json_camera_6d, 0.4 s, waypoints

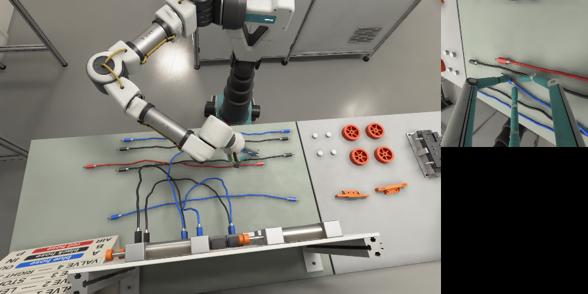R 108 27 952, 42 25 87, -87 -15 47, 24, tips 0 -19 199, 15 9 199, -16 10 199. Base. Camera 904, 6 -37 -93
{"arm": {"position": [0.108, 0.027, 0.952], "rotation": [-0.246, 0.957, -0.155, -0.872, -0.149, 0.467], "gripper": 0.024, "thumb": [0.000, -0.019, 0.199], "index": [0.015, 0.009, 0.199], "middle": [-0.016, 0.010, 0.199]}, "base": [0.000, 0.000, 0.000]}

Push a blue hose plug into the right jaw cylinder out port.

{"arm": {"position": [0.113, 0.020, 0.947], "rotation": [-0.256, 0.938, -0.232, -0.914, -0.157, 0.375], "gripper": 0.025, "thumb": [0.000, -0.019, 0.199], "index": [0.016, 0.009, 0.200], "middle": [-0.016, 0.010, 0.199]}, "base": [0.000, 0.000, 0.000]}
